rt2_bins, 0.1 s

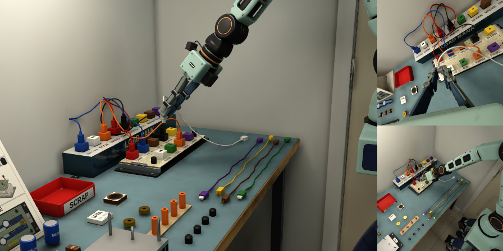R 613 28 173, 61 12 -78, -15 -96 -26, 16. Base. Camera 20 1166 479, 41 -87 -27, -91 -42 -1

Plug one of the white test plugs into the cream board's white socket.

0 131 127 114 113 120 136 255 128 128 128
